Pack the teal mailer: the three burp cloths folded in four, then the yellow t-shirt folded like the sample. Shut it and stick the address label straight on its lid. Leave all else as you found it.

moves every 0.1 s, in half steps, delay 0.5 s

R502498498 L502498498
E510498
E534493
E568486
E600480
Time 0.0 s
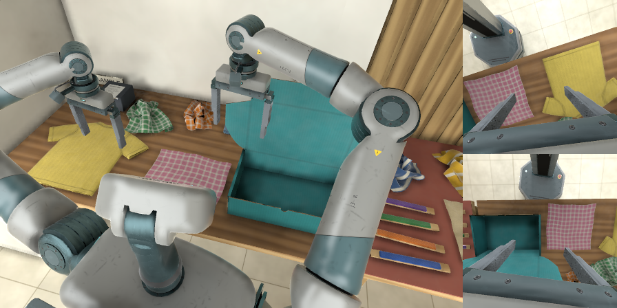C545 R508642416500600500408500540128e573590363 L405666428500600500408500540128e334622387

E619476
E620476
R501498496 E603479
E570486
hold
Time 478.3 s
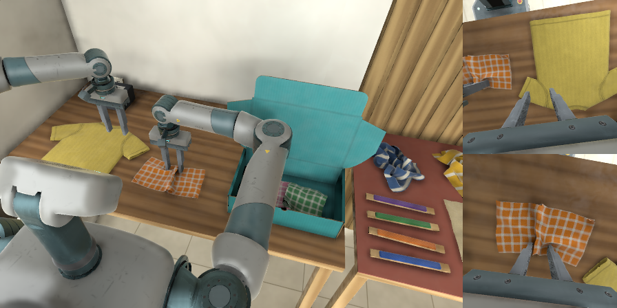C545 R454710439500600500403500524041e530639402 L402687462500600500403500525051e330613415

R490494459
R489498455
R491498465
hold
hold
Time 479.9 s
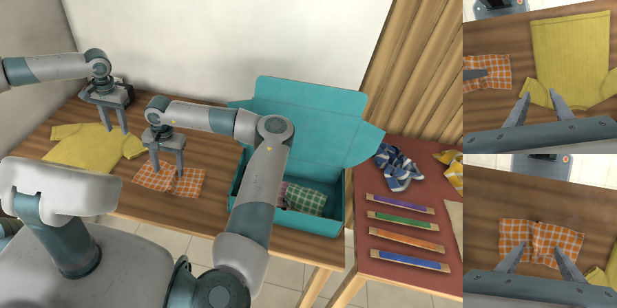C545 R451707429500600500403500524076e531638401 L402687461500600500403500525051e330613415

R501506498
R501512498
R501516498
R501516498
R501514498
R501512498500500500490
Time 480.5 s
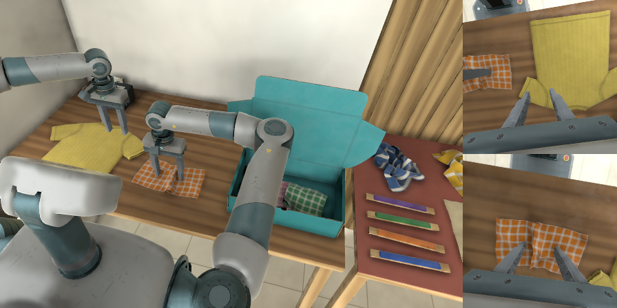C545 R451709429500600500403500524076e531640401 L402687461500600500403500525051e330613415

R501510498
R501508498
hold
R501506498500500500490
hold
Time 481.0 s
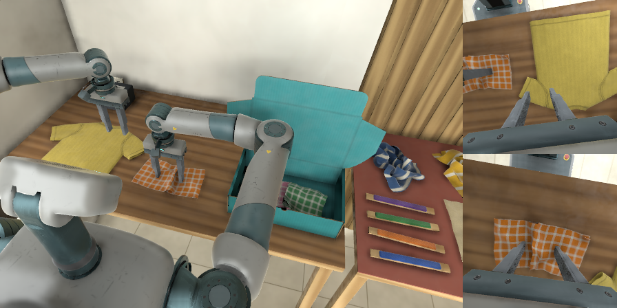C545 R451711429500600500403500524076e531641402 L402686461500600500403500525051e330613415

R501504498500500500490
hold
R501504498500500500497
hold
R501504498500500500492
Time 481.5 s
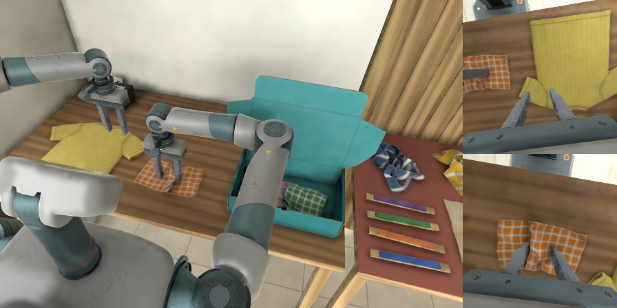C545 R451711429500600500403500524056e531641402 L402687461500600500403500525051e330613415

hold
R501506498500500500497
hold
R501506498500500500492
R501504498
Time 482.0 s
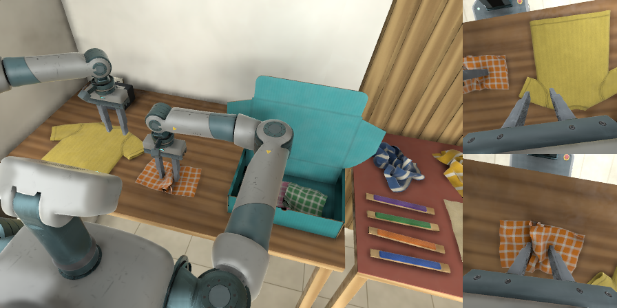C545 R451711429500600500403500524036e531641402 L402686461500600500403500525051e330613415

R501504498500500500490
R501506498
R501506498500500500497
hold
R501504498500500502493
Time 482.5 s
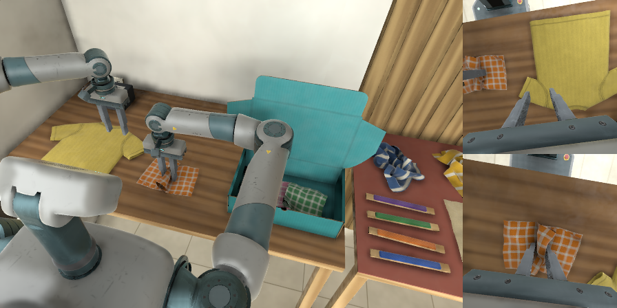C545 R451711429500600500403500524026e531641402 L402686461500600500403500525051e330613415

R501504498500500502493
R501504498500500500494
R501506498500500500494
R500506498500500500494
R501506498500500500494
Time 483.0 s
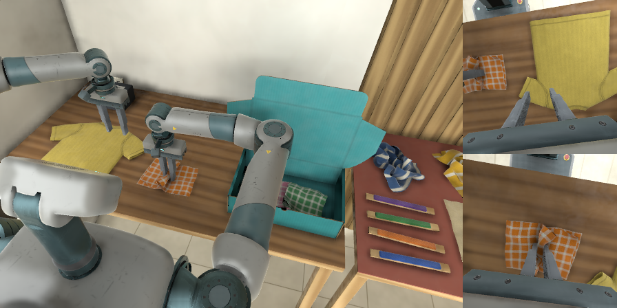C545 R451711429500600500403500524012e531641402 L402686461500600500403500525051e330613415

hold
hold
hold
hold
R501486498
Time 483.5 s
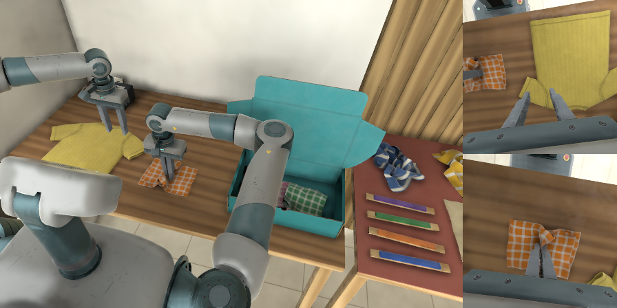C545 R451711429500600500403500524003e531641402 L402686461500600500403500525051e330613415

R501472498
R500460498
R499456496
R499456496
R501460498
R501472498
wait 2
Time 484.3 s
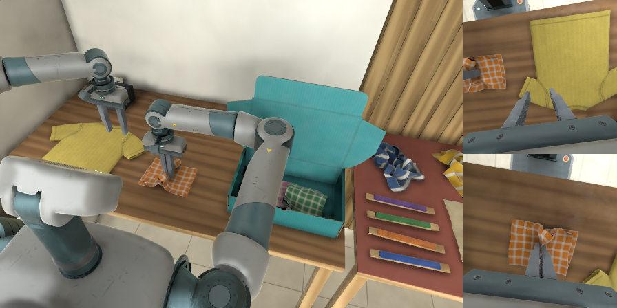C545 R451706429500600500403500524003e531638401 L402687462500600500403500525051e330613415

hold
hold
R501476498
R501454498
R501436498
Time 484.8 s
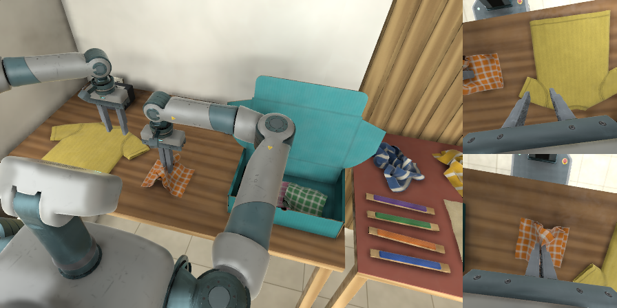C545 R451701429500600500403500524003e531635401 L402686462500600500403500525051e330613415

R501434498502498500500
R501436498
R501440498
R507444496
R512446497
R521448495
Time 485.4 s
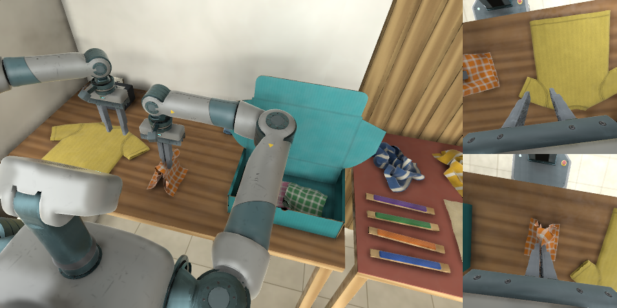C545 R451693429500600500403500524003e530630400 L402686461500600500403500525051e330613415

R529450493
R539452490
R547454489
R555458489
R555462489e541478475
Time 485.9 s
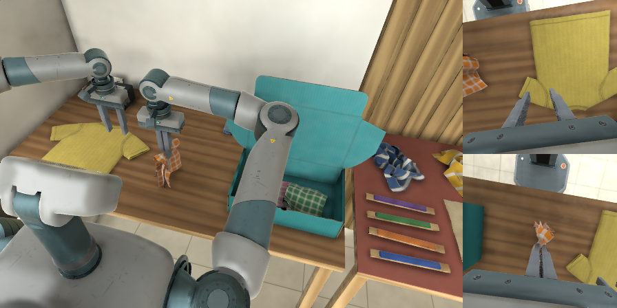C545 R452681429500600501403500523003e531624398 L402687461500600500403500525051e330613415

R539472490e531486482
R521484495
hold
hold
hold
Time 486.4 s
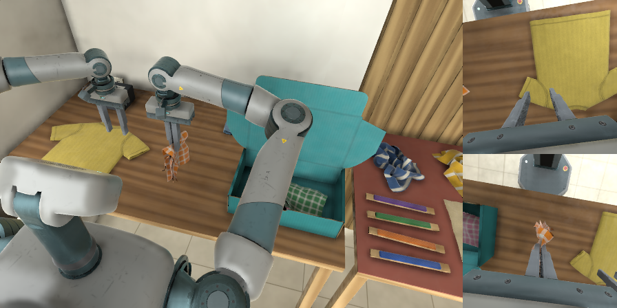C545 R461672427500600501403500523003e539619394 L402687461500600500403500525051e330613415

hold
hold
hold
hold
hold
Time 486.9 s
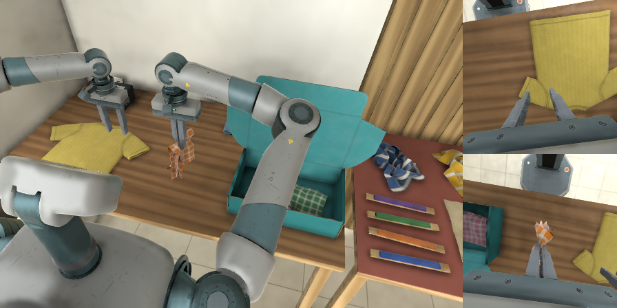C545 R464670427500600501403500523003e540618393 L402687462500600500403500525051e330613415

hold
hold
hold
hold
hold
